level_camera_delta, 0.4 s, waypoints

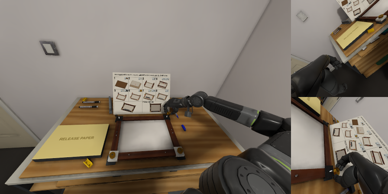R 191 451 487, 0 97 24, -86 -12 49, 19, tips 15 31 124, 24 66 126, 6 63 124, -10 43 56, -22 42 51. L -508 398 -7, 0 100 0, 1 0 -100, 51, tips 15 -13 124, 24 -80 126, 6 -80 126, -10 -40 66, -21 -39 60. Base. Head -38 30. Camera 535, 4 57 82, 100 -6 0

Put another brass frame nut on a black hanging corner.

R494509497500500500485t501509497i499492498m500499499r500499501l501499500 L500500500t500500500i500501500m500501500r500500500l500500500 B500500500 E501500
